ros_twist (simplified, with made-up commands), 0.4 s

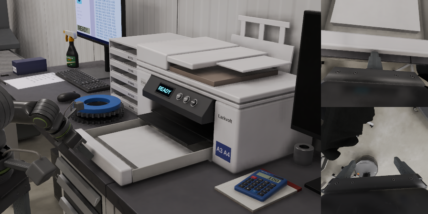R 641 -234 229, 0 0 -100, 0 -100 0, 110. L 454 451 41, 40 47 -79, 76 -65 0, 0. Camera 991 -648 614, -25 91 -32, 96 27 1

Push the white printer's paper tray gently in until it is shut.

right_twist: {linear: {x: 0.000, y: 0.000, z: 0.000}, angular: {x: 0.00, y: 0.00, z: 0.00}}
right_gripper: {position: 0.110}
left_twist: {linear: {x: 0.078, y: 0.088, z: -0.001}, angular: {x: 0.00, y: 0.00, z: 0.00}}
left_gripper: {position: 0.001}
